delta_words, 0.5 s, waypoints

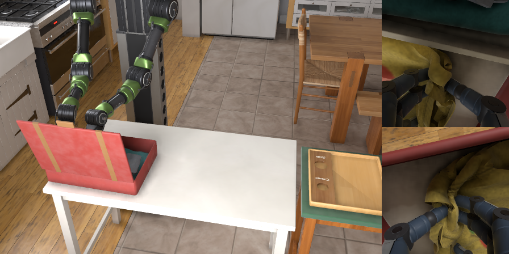R -565 1189 1495, 13 99 1, 34 -5 94, 7, tips 0 -5 142, 12 21 145, -12 18 146. L -467 1190 1458, -12 99 7, -12 6 -99, 10, tips 0 5 143, 12 -24 145, -12 -19 146. Base. Camera 1232, -1 56 83, 100 1 0

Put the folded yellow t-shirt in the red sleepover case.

R down 5 near 3 tipnear 5 tipleft 1 open 30t500477503i500506502m500508501 L left 1 down 4 near 4 tipnear 5 ccw 1 tipleft 2 open 28t500522503i500497502m500493500 B500500500
